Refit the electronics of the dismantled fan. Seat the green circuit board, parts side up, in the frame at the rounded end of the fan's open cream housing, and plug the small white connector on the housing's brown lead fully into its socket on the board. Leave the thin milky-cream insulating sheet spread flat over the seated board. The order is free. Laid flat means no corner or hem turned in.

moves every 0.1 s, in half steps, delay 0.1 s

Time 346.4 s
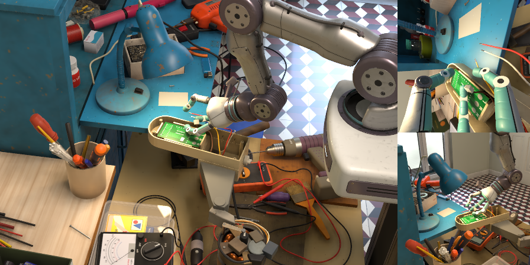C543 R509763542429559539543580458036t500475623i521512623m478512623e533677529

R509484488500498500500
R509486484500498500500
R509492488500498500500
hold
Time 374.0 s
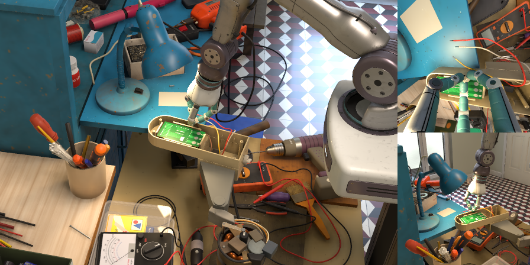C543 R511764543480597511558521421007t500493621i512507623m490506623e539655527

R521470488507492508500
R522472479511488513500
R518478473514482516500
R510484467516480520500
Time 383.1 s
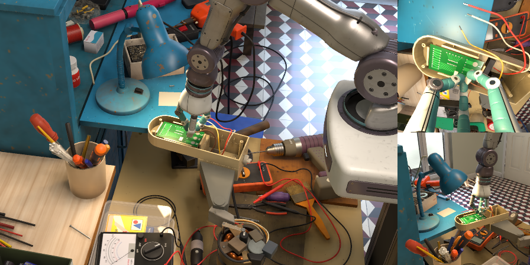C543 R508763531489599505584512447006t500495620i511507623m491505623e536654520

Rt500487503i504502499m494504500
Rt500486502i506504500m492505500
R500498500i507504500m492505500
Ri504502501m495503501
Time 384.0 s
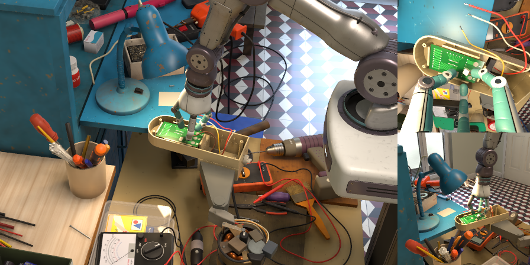C543 R508763531489599505583512446028t500479623i518511624m482511624e536654520

R501488502491584512500
R501490502489588512500
R501494502489586512500
R503496501488586513500
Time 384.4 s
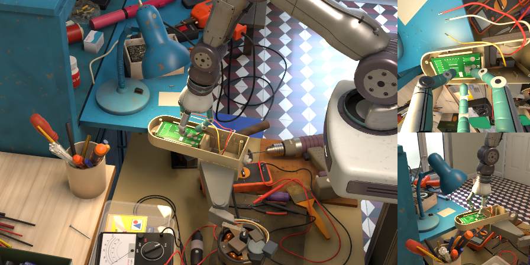C543 R507761531484599507542513410028t500479623i518510624m482510624e537652520

R503498501486586515500
R503498501487586517500
R501498502486584520500
R503500501485582524500
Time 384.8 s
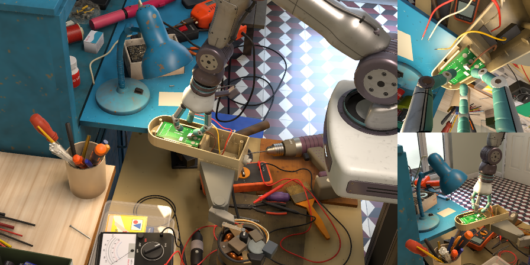C543 R507760532479597509481505402028t500479623i518510624m482510624e537651520

R504508499488574538500
R508514497493562553500
R509518497502546567500
R510518499508532571500
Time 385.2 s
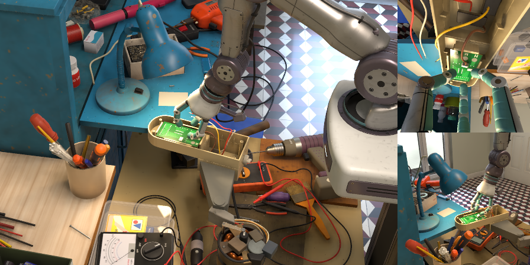C543 R508762532460590517435486425028t500479623i518510624m482510624e536654520

R508510499507516550500
R504502501504506522500
hold
R501500502501500502500
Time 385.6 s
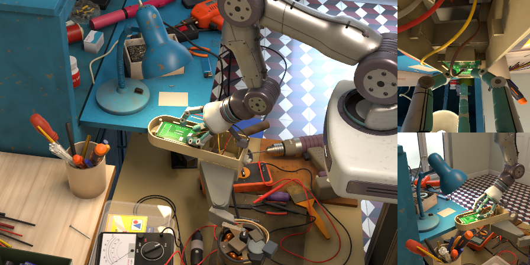C543 R508764532435571527433465434028t500479623i518510624m482510624e531668522

hold
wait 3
R500500500t500501500
R500502500t500500501i498499499m502499499
R502504499t500504499i494496497m506496497
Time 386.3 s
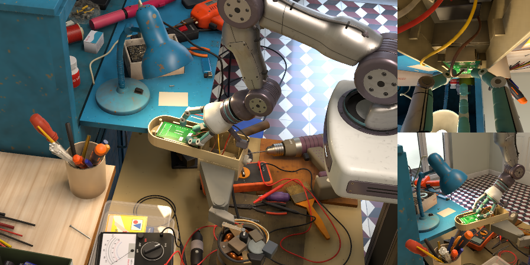C543 R508764532435571528434465434028t500479623i518510624m482510624e531669522

R503504501t500502500i498499500m502499500
R501504502t500503499i496498499m504498499
R501504502t500503500i498499501m502499501
Rt500504501i497498501m503498501
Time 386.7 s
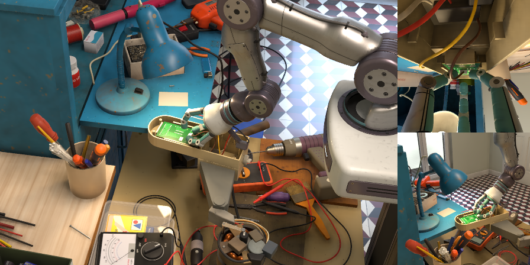C543 R508765532435571528434465434021t500482623i515508622m486508622e531670522

R502502499i497498501m503498501
Rt500504500i496498500m504498500
Rt500504500
R501500502t500504498i495497497m504497497
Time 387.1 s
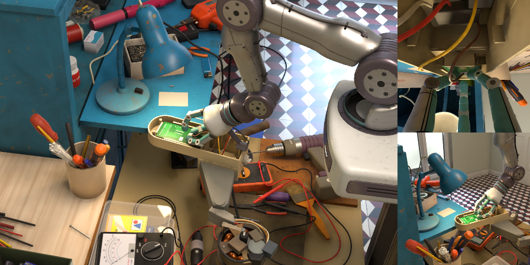C543 R508765531435571528434465434013t500486624i511507624m489506623e531670522

Rt500505497i494496496m505497497
Rt500506497i492496496m505497497
hold
R503498501499500498500t500507498i492496497m503498499
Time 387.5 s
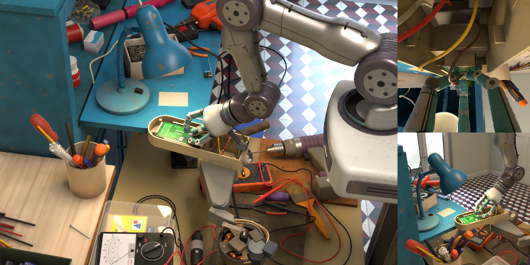C543 R508765532435571528434465434007t500487623i510506623m494503621e531671522

R498494501495500487500t500507497i491495496m503498499
R494490502489500474500
R492488501486498467500t500507497i490495495m502499499
R491490499486498465500
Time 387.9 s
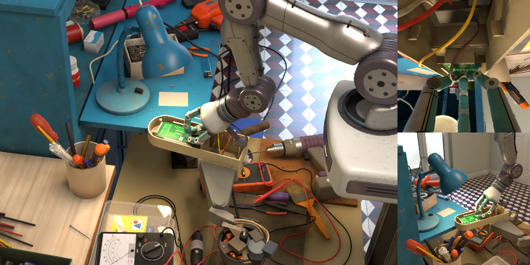C543 R508765532442577525431468435004t500488623i510506623m498501619e532665522

R489494498486498467500
R488496496486498467500
R488496496486498465500
R488498496486498465500
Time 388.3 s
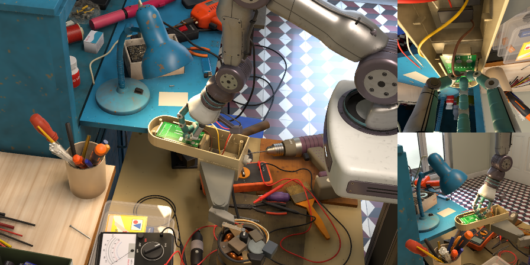C543 R506764531462591516425479437004t500488623i510506623m498501619e535656519

R488500496486496465500
R490502497486496467500
R497500497493498479500t500506497m501499500
R502500499497500492500
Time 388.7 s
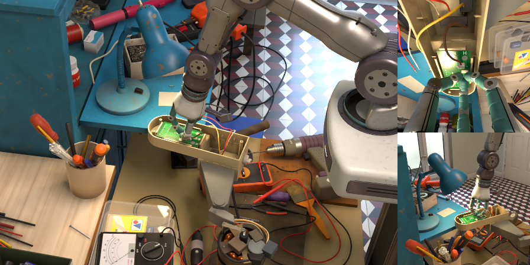C543 R503764530485599506423492436000t500491622i507504622m498501619e534656518

Rt500499500i499500500m496502503
Rt500503499i495497498m500500501
R503500501501500502500t500505498i493496496m503499499
R506498500505500513500t500503499i496498498m502499499
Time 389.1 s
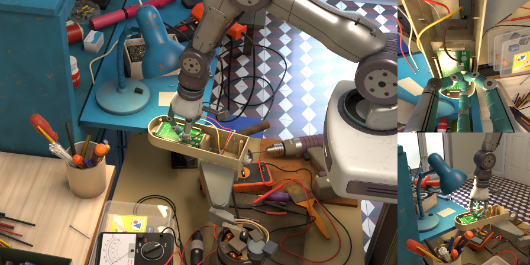C543 R503764530488599505423494436000t500492622i506504622m496502621e534656518

R511496500509502526500t500497501i502501500m496502501
R513496502512502534500t500493501i506504501m492505502
R514496504514502535500t500492501i507504501m491505502
R513496502514502533500i507504501m493504501
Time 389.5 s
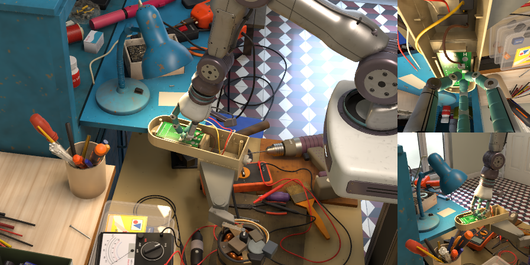C543 R505764530470595512424484436008t500488623i509505622m491505622e535654518

R511498502514502533500t500496501m495503501
R511502500514500535500t500498500
R513506500514500535500
R512508498514500535500
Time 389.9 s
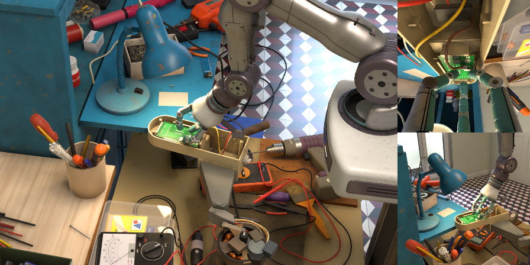C543 R507763530449583521429473435020t500483623i514508623m485508623e534658520

R512508498514500533500
R508504499507500521500
hold
R501500502501500502500
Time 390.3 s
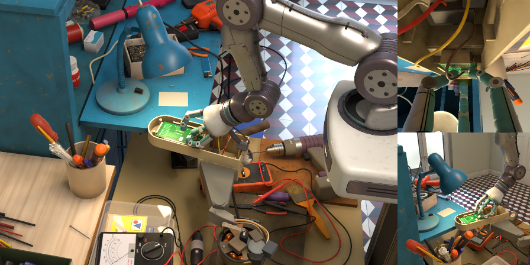C543 R508764530435571526435465433021t500483623i515508623m485509623e531669521

R501500502501500502500
hold
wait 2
R503502501
R503504501
